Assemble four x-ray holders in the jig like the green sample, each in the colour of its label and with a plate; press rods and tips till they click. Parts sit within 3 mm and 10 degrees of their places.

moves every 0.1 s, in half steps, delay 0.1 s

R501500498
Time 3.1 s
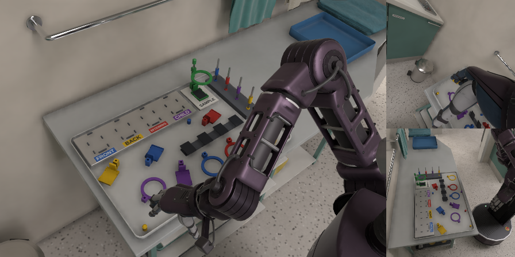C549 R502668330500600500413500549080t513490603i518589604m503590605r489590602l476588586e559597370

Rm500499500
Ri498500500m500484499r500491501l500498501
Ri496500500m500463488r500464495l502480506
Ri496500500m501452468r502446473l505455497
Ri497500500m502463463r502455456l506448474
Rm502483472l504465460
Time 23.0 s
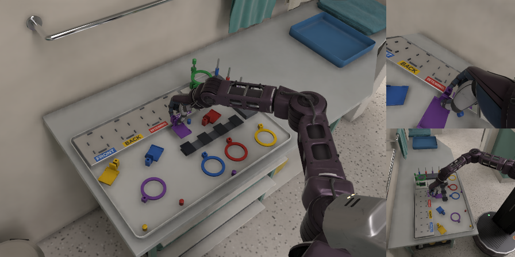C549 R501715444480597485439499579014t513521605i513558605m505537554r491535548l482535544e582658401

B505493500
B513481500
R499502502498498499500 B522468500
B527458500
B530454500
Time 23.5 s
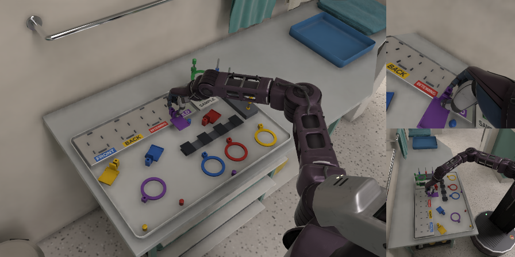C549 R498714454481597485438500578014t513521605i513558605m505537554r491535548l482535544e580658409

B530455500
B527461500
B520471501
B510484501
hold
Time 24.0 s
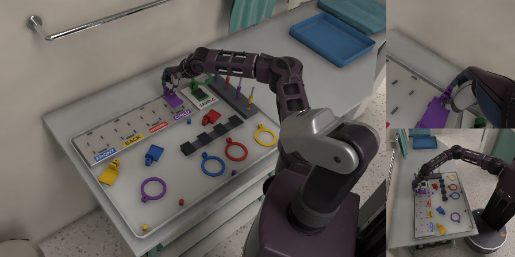C549 R493715478481597484438500578014t513521605i513558605m505537554r491535548l482535544e575658434

hold
hold
hold
hold
hold
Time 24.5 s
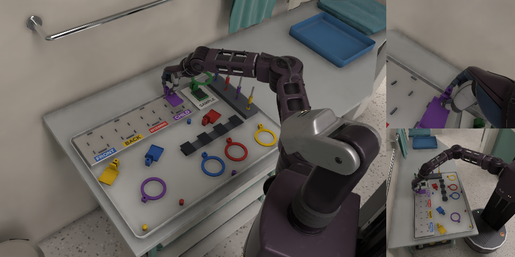C549 R493714478481597485438500578014t513521605i513558605m505537554r491535548l482535544e575658435

R500498497
hold
hold
R501506498500502500500
R501512498
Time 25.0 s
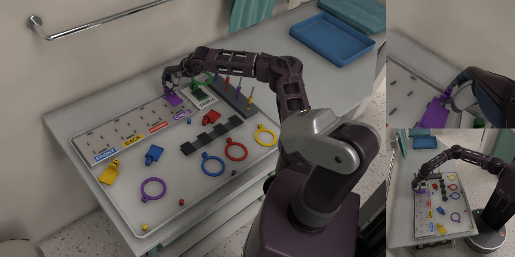C549 R493715478481597485438500578014t513521605i513558605m505537554r491535548l482535544e574658435

R501520498
R500524497
R500516497
hold
hold
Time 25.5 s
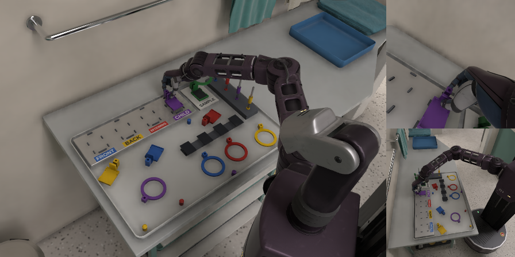C549 R493719478481597485438500579014t513521605i513558605m505537554r491535548l482535544e573659435

hold
hold
R500498497
hold
Rt502508498
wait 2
R499498494512500492500
R501498493521500484500
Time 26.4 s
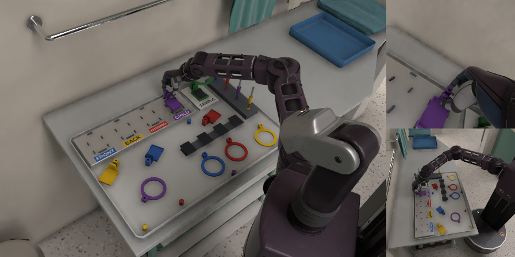C549 R493719478481597485438500579014t514521605i513558605m505537554r491535548l482535544e573659435

R499500494517500488500
R500504497
R500506497
R501504496
R499502494500502500500
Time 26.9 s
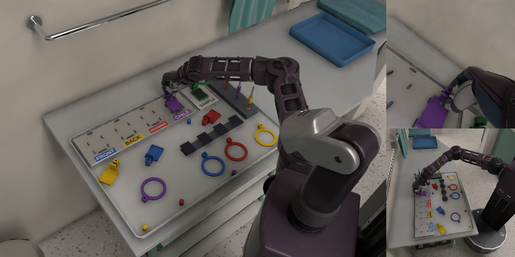C549 R493720478488599495438496579014t514521604i513558605m505537554r491535548l482535544e573659436

R499500492
R499498492500502500500t499508498
R501500493500502500500
R501502498495502503500
R503506503488500508500
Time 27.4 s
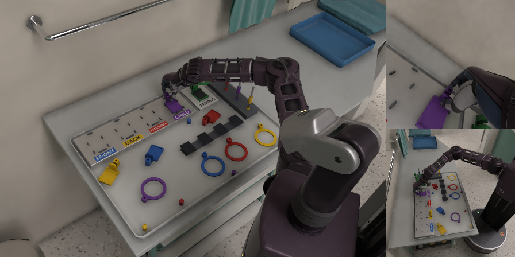C549 R493721476488599495440497580014t513521604i513558605m505537554r491535548l482535544e573659435

R505508504484498510500
R503508505487498510500
hold
hold
R500500497500500500500
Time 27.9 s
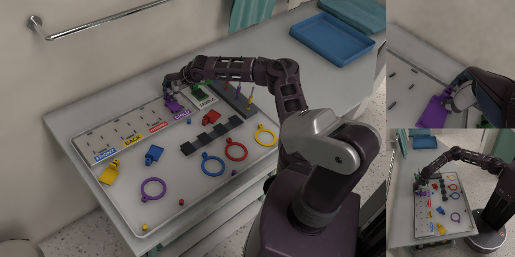C549 R494722477481597485439501579014t513522604i513559605m505537554r491535548l482535544e573660435

hold
hold
R501488498
R501476498
R500480497
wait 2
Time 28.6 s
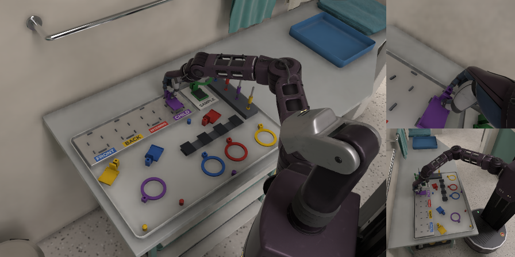C549 R494719477481597485439501579014t513522604i513559605m505537554r491535548l482535544e574659435

hold
R500500500505500512500
R500500500508500522500
R504504498506498518500
R503506497
R500506497
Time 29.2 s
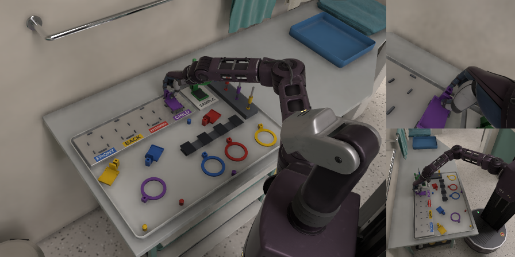C549 R494720478471595488439491579014t513522604i513559605m505537554r491535548l482535544e577659435

R500504497
R504502498
R507500498
R507498498500498500500
R505498497501498498500
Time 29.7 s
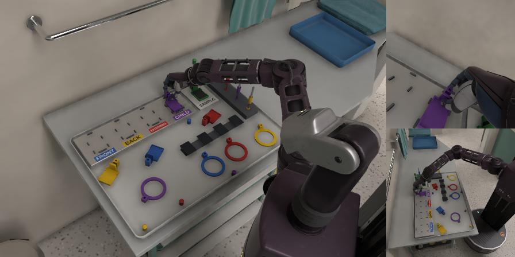C549 R494721478471595488439491579014t513522604i513559605m505537554r491535548l482535544e578660435

R501502496504498493500
R497506495504500485500
R492506494506502484500t500506499i501492499
R491506495506502484500
hold
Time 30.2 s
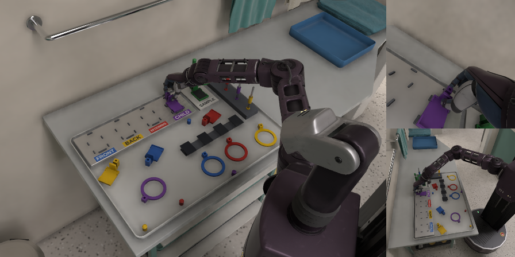C549 R494722478478597491438494578014t513522604i513559605m505537554r491535548l482535544e576660435

R498500499
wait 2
Rt500504499i500496499
Rt500501500i500501500
Rt500498500i500502500
Rt500496500i500504500
Rt500491500i500507500m500500502r500500502l500500501
Rm500499505l500498502
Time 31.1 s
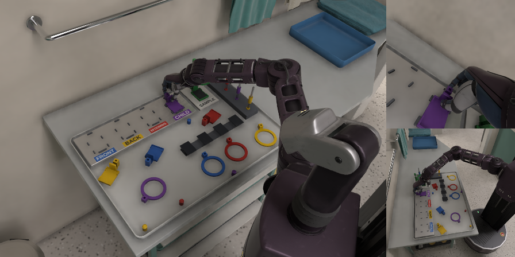C549 R494723478482598492438495578016t513520604i513561605m505537554r491535548l482535544e574660435

Ri500504500m500500505r500499505l501498503
Rt500498500i500501500m500500505l500499502
Rm500500504r500499504l501499502
hold
Rr500500502l500500501
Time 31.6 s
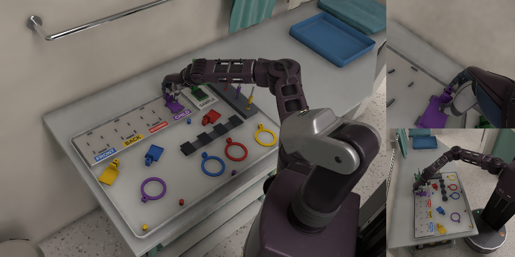C549 R494723478482598492438495578027t512512604i513567605m505537561r491534553l482533547e574660435

Rl500500501
Rl500500501
Rl501500501
Rl501500501
R500494497l500500501
R500484497l500500501
R501472496500498497500
R499460492498494496500
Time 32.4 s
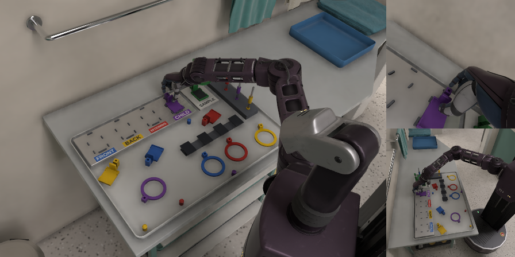C549 R494721477483598492438495578027t512512604i513567605m505537562r491534555l482532549e575660435

R497460482497484495500
R493472468497472495500
R489486454499460494500
R488496446501452496500
R489500441503448497500
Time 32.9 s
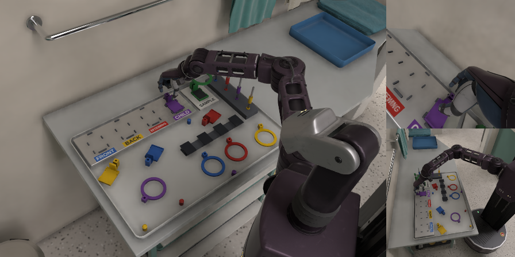C549 R492714470490599488421500561027t512512604i513567605m505537562r491534555l482532549e576658435

R487500440504448498500
R487500440504448498500e493498502
R487502440504448498500e487496503
R487502440504448498500
R489502439503446500500
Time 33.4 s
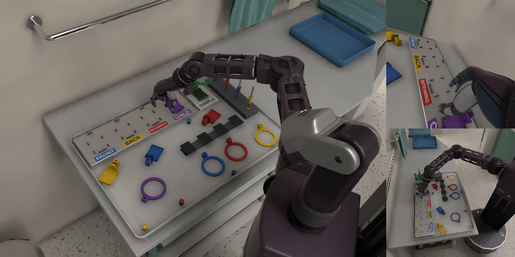C549 R489715455498599489402500518027t512512604i513567605m505537562r491534555l482532549e575657435

R490502440503448500500
R487502440504448501500
R489502439504446501500
R489502439504446501500
R489500441504448501500
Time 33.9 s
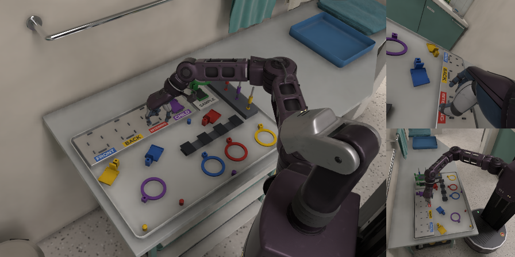C549 R487715439502600492405500470027t512512604i513567605m505537562r491534555l482532549e570659436

R490502440504448501500
R490502440503448503500
R487502440503448503500e466502497
R489502439503448503500e461502496
R490500440503448503500e460506495
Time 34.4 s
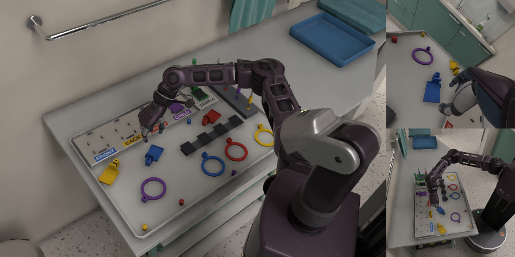C549 R484716424502600498429500430027t512512604i513567605m505537562r491534555l482532549e562660435

R490504443502450504500e463504495
R491508448502454504500e461506494
R494508461502464501500
R496508473502478501500
R499508486500490500500
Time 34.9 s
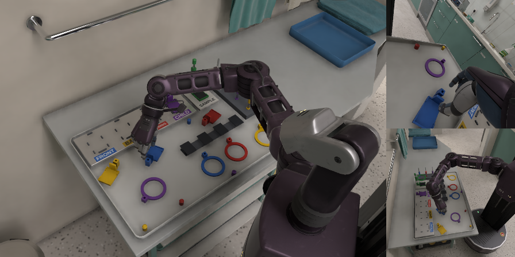C549 R481718412500600500462500408027t512512604i513567605m505537562r491534555l482532549e553662434

hold
R501500498500500500500
hold
hold
hold
R500514497500502500500
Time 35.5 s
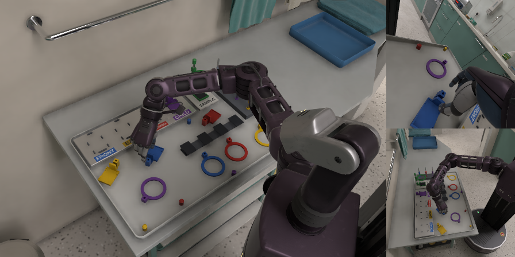C549 R481719411500600500464500407027t512512604i513567605m505537562r491534555l482532549e551662434

R500530497
R501532498
R501524498
R501514496
hold
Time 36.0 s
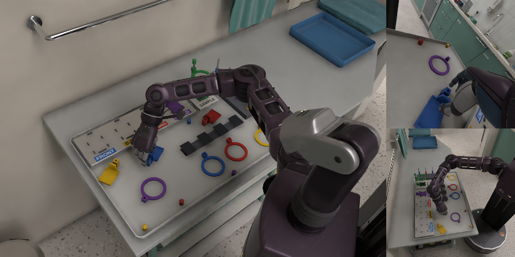C549 R481725411500600500463500407027t512512604i513567605m505537562r491534555l482532549e551665433

hold
hold
Rt500505500i500495500
hold
Rt500505500i500495500
Rt500504500i500495500
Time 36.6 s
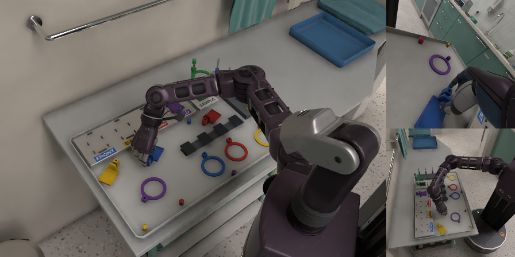C549 R481725411500600500463500407022t513515604i513564605m505537562r491534555l482532549e551665433

Rt500504500i500495500
Rt500504500i500495500
Rt500504500i500494500
Rt500501500i500498500
Rt500506499i501493499m500500499r500500499l500501499
Rt500507498i501492497m500500497r500500497l501500498
Rt500510498i501490498
Ri501491498m500500497l501500498
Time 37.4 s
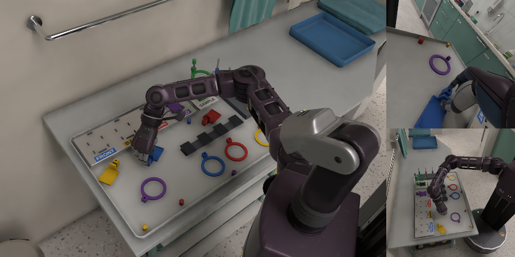C549 R481725411500600500463500407015t513519605i513557606m506537561r491534554l482533549e551665433

Rt501510498m500500497r500500498l500500498
Rt501509498r500500498
Rm500500497r500500498l500500498
R501494498
R501486498m500500498r500501498l501501499
R494476501500506500500
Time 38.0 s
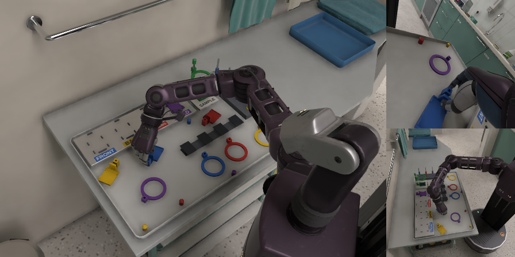C549 R481725411500600500463500407014t512520604i513557606m506537556r492534551l482533545e551665433

R487470503500516500500
R478472508500530500500r500501499l500501499
R470480511500540500500
R463486516502548501500
R460490516502552501500e499484502
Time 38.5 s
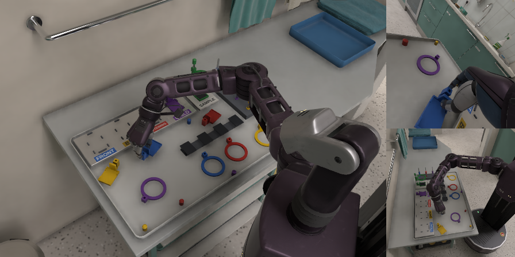C549 R477719413500600500446500416014t512520604i513557606m506537555r492535549l482534544e552663434

R460494516500552500500
R460494514500552500500
R459494515502552501500
R462494515502552501500
R462492515502552501500
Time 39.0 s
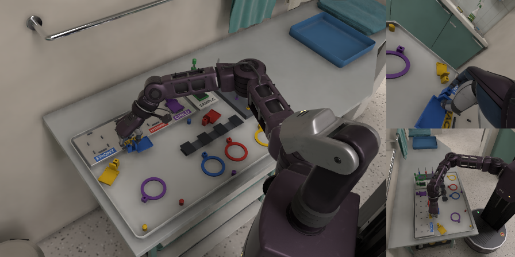C549 R466718417500600500414500450014t512520604i513557606m506537555r492535549l482534544e550660433

R462494515500552500500
R459494515500552500500
R459494515502554501500
R460494516502554501500e468486489
R460494516502554501500
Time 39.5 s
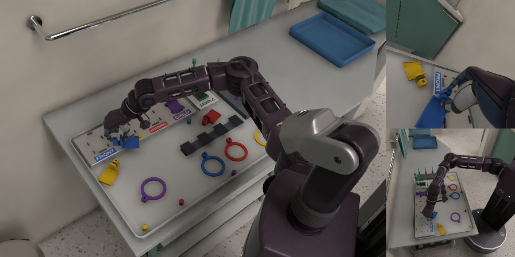C549 R455716422500600500400500495014t512520604i513557606m506537555r492535549l482534544e543657432

R460494516500552500500
R460494514500552500500
R460494514502554501500
R462494515503554500500
R462494515501552498500
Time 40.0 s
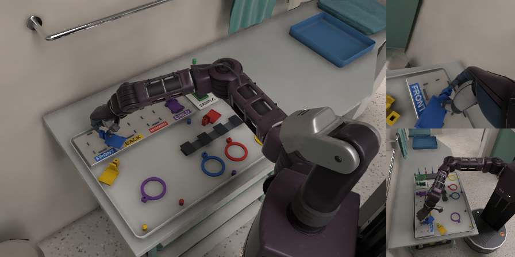C549 R445715427500600499409500542014t512520604i513557606m506537555r492535549l482534544e532656427

R462494515500552500500e441498461
R466502513500546500500e445500460
R474510510502538501500
R485518506502526501500
R493520502
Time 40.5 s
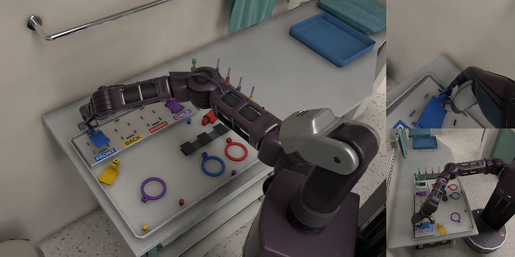C549 R435716431500600499435500576014t512520604i513557606m506537555r492535549l482534544e518657417

R498516499500504500500
hold
hold
R501498498
hold
R501498498508498496500
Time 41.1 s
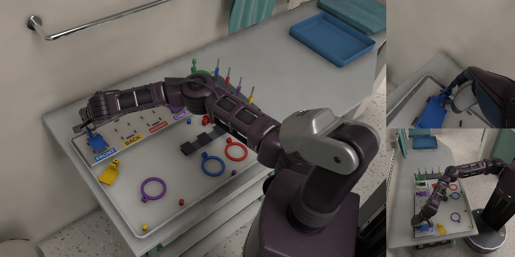C549 R434719431499600499439500580014t512520604i513557606m506537555r492535549l482534544e515659415

R500498497522498489500
R498500496526498488500
R498504496
R503506497
R503504497
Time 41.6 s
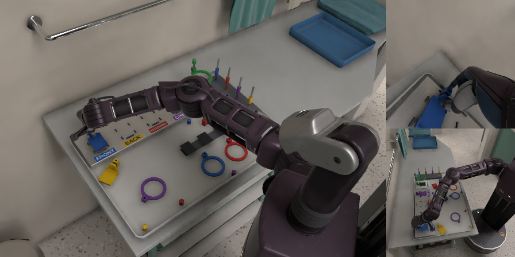C549 R434719432506599513438494578014t512520604i513557606m506537555r492535549l482534544e512659412

R501502496
R499500492500502500500
R499498492
R499498492500502500500
R501500496497502503500
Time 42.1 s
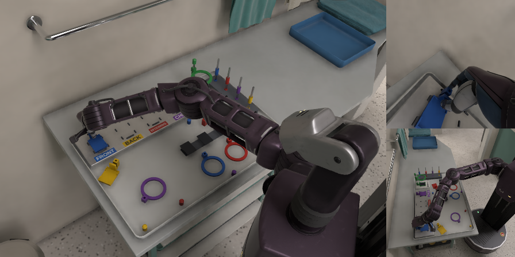C549 R434720431506599512439494579014t512520604i513557606m506537555r492535549l482534544e512660411

R503504500492500506500
R505506504487500510500
R506508505485498508500
R505506504489498507500
hold
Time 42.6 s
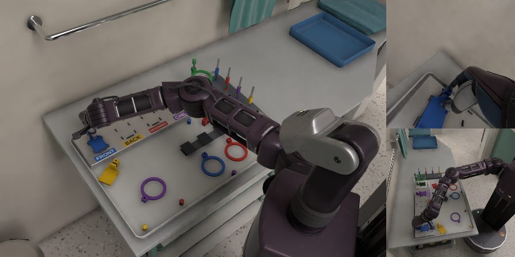C549 R434722431501600504439497579014t512520604i512557606m506537555r492535549l482534544e515661414

R501498498499500502500
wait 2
Rt501504499i501495499
Rt499500500i500499500
Rt500498500i500502500
Rt500496500i500504500
Rt500491500i500510500m500500502r500500501l500500501
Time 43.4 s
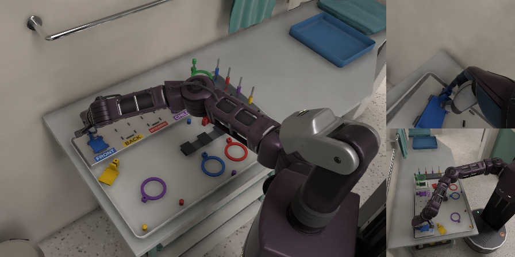C549 R434722431499600502439498579017t512518604i512559606m506537555r492535549l482534544e516661415

Rm500500505r500498503
Rt500496500i500506499l500499505
Ri500501499m500500505r500498503l500499504
Rr500499502
Rr500500502
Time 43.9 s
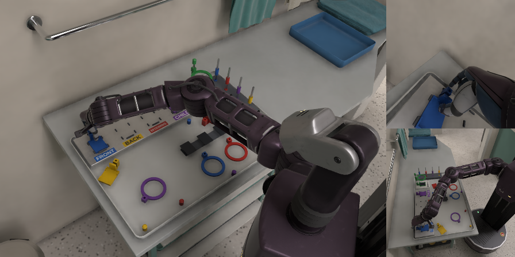C549 R434722431499600502439498579028t512511604i513567605m506537560r492533552l482534548e516661415

Rm500500501l500500501
Rr500500501l500500501
Rr500500501
Rr500500501
hold
R501494498t500505500i500495500r500501501l501499501
R501484498
R505472494501498498500t500505500
R512462486501494496500t500504500i500496500
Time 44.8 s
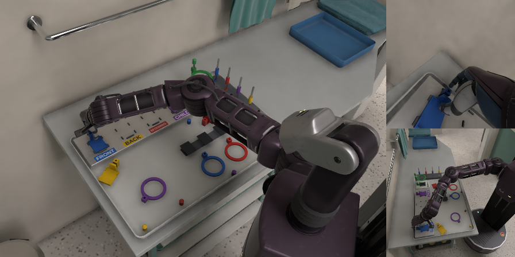C549 R434721432499600502439498579023t512515604i512563605m506537562r492534555l482533550e516661415

R526464469504484493500t500504500i500496500e517468520
R541474451509472486500i500497500
R556490435513462485500t501507499i501494499m500500498r500500498l500500498
R564502426517456483500t500501500i500499500m499500500r499500500l500501500
R567510423518456484500t501506499i501495499m500500499r500500499l500501499
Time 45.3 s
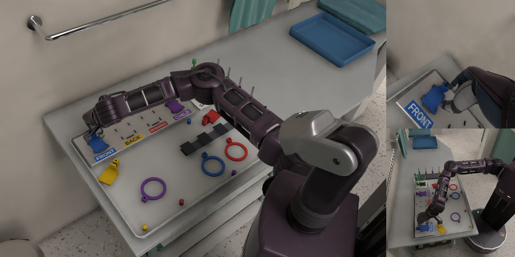C549 R442714422506599509425499566014t513520604i513558605m506537562r492534555l482533550e522654420

R560516428517458486500t500498501i500502501m500500502r500500501l500500501e518492513
R547520443513468490500e514494509
R531518463508480494500i499503501
R515512482504490495500
R506504492501496498500
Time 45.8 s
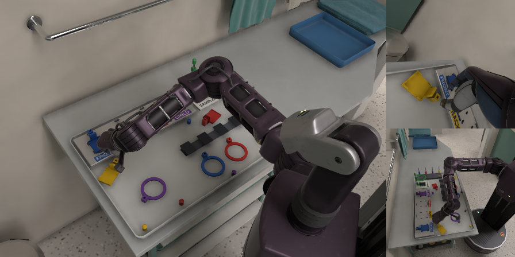C549 R456718408510597524409499541013t513521605i513558605m506536562r492534555l482533550e526653424

hold
hold
hold
R500514497
R500528497
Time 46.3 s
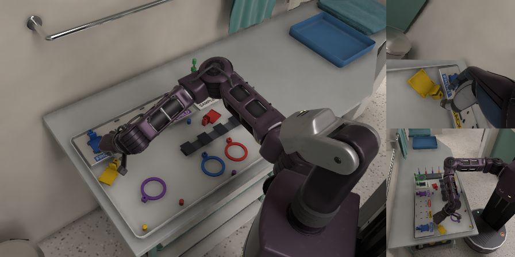C549 R457719407510596525408500538014t513520605i513559606m506537563r492534555l482533550e527653424

R501532498
R501524498
R501514498
hold
hold
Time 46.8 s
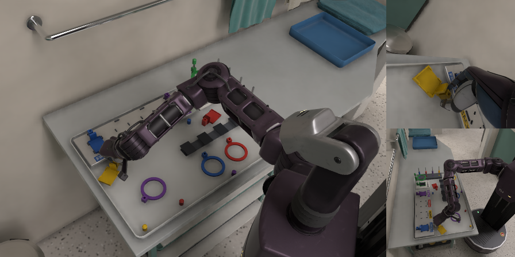C549 R457725407511596525408500538014t513520605i513559606m506537563r492534555l482533550e526657423

hold
Rt500507500i500494500
hold
Rt500507500i501494500
Rt500507500i501494500
Rt500506500i501494500
Rt500502499i500497499
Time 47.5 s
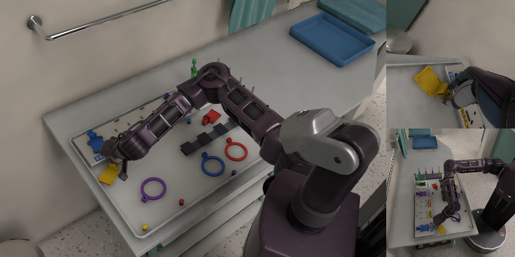C549 R457725407511596525408500538004t513527605i513552606m506537563r492534555l482533550e526657423

Rt500506498i500494498m500500499l500500499
Rt501511496i502490496m500500497r500500497l500500498
Ri502490497l501500498
Rm500500497l501500498
Ri501490497m500500497r500500498l501501498
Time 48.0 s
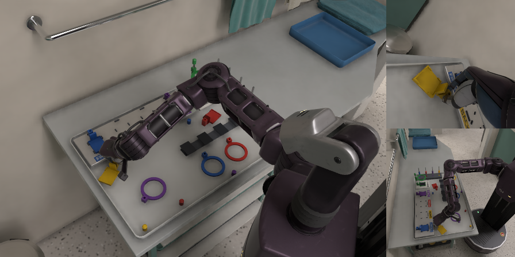C549 R457725407511596525408500538002t513529605i514551606m506537560r492534553l482533548e526657423

Rr500500498
hold
R500494497m500500497r500500498l500500498
R501484498
R499472507500492500500
R499462520500482500500m500500498r500501498l500500498
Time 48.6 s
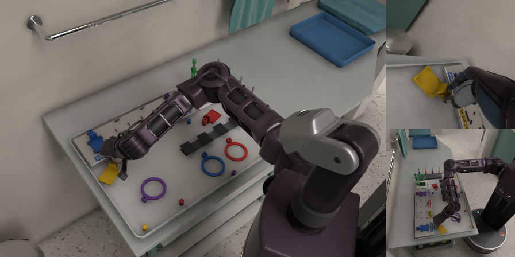C549 R457725407511596525408500538002t513529605i513551606m506537556r492534550l482534546e526656423

R498464540499470502500
R498474558497456500500e557478529
R498482571496448499500m500501498r500501499l500501499e556480526
R497484576496444499500e550484521
R495488571497446500500e534488512
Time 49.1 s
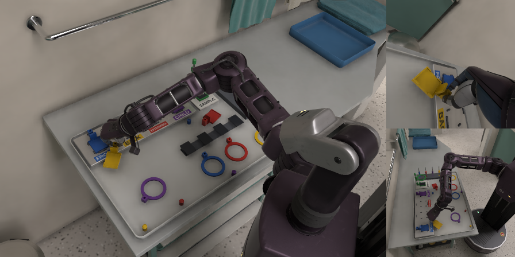C549 R456717419503597525400501508002t513529605i513551606m506537554r492535548l482534543e537651429

R495490566499450502500
R495490566499452502500r499501499l500501500
R495492566499452502500
R496496567500450503500
R500506557503456505500
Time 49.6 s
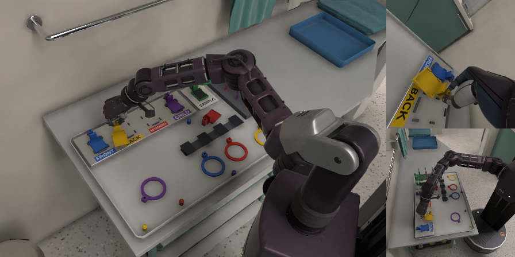C549 R454715436493597522405501467003t513529605i513551606m506538552r492536547l482535543e541653431

R498516543505466507500
R500520526505480507500
R500520510
R502512501
hold
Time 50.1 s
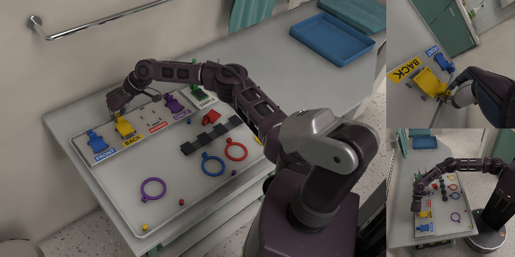C549 R453719448482596521419498441002t513529605i513551606m506538552r491536547l482535543e537662429

R501498498503500500500
hold
hold
R498498496503496487500
R495498496506496477500
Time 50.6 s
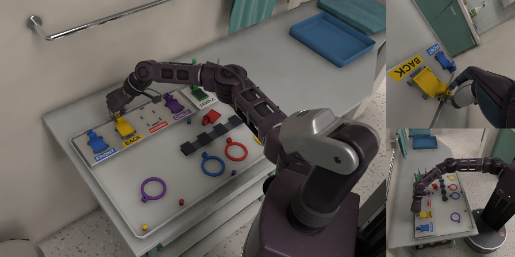C549 R453719448482596522419498441002t513529605i513551606m506538552r491536547l482535543e537662429

R495500496507498482500
R500504497
R503504497
R501504496
R499502492
